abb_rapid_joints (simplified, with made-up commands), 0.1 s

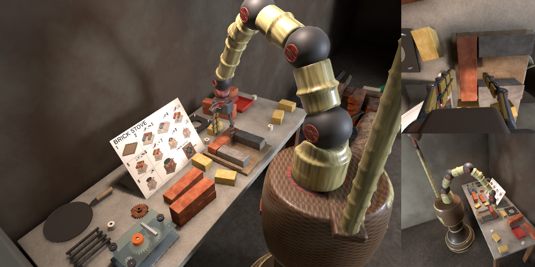R joints 50 30 35 85 2 31 64, 404 -442 102, 1 2 -100, -89 45 0, 78. Torso joints 253. Base. Camera 207 700 949, 22 -78 -59, -97 -21 -9
MoveAbsJ [50.3,29.8,34.8,84.8,2.1,31.0,64.4], v10, fine, tool0;
g_MoveTo 78.4;
Set_torso [253.3];
Set_base [0.0,0.0,0.0];

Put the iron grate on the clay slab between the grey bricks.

MoveAbsJ [49.5,28.6,34.6,85.7,2.0,31.6,65.4], v50, fine, tool0;
g_MoveTo 39.4;
Set_base [0.1,-0.1,0.0];
